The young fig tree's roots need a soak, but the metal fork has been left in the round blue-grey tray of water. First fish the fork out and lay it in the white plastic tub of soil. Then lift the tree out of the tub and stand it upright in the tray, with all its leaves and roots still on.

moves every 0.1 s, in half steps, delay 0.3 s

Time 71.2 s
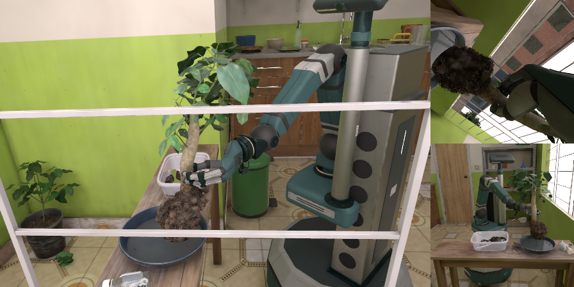C522 R481583403400505492508500400022t516529624i524566626m506565625e589533487

R502496502
hold
hold
hold
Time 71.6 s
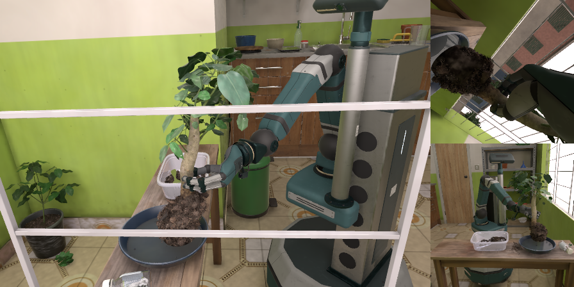C522 R481585403400505492508500400022t516529624i523566626m506565625e588533486

hold
hold
hold
hold
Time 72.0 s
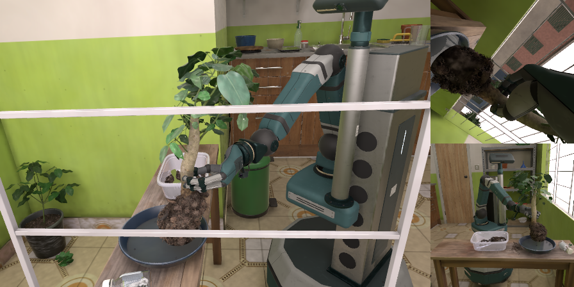C522 R481585403400505492508500400022t516529624i523566626m506565625e588533486

hold
hold
hold
hold
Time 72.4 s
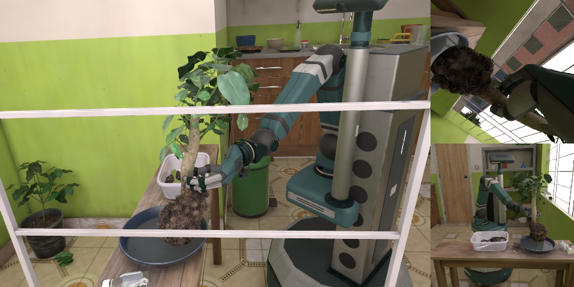C522 R481585403400505492508500400022t516529624i523566626m506565625e588533486

hold
hold
hold
hold
